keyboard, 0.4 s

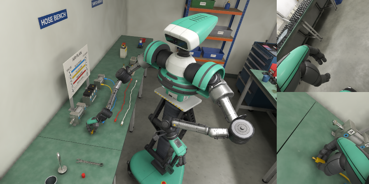R -274 977 917, -4 100 -1, -96 -4 28, 8, tips 15 32 124, 24 54 125, 6 56 125, -10 40 64, -21 39 58. L 245 820 584, 0 100 0, -67 0 74, 32, tips 15 -23 124, 24 -71 125, 6 -71 125, -10 -40 66, -22 -39 59. Base. Camera 992, 4 56 83, 100 -6 0

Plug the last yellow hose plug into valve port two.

R> r12 w1 x8 thumb 2 5 -8 index -2 -5 -4 middle -1 -4 -3 ring 0 0 -4 little 0 0 -3
